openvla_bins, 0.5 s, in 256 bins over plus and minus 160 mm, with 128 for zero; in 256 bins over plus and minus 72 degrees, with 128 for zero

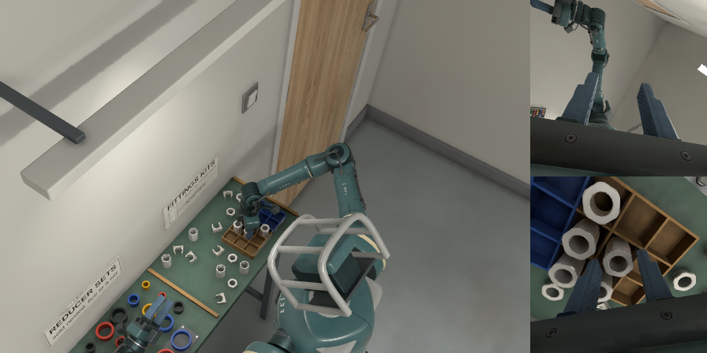R -59 185 2027, -8 62 78, 20 78 -60, 40. L -290 364 1681, 55 -80 24, -27 -45 -85, 45. Base. Camera 1764, 8 -61 -78

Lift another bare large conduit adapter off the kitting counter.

129 119 116 128 128 128 90 128 128 128 128 128 128 104 128 128 128
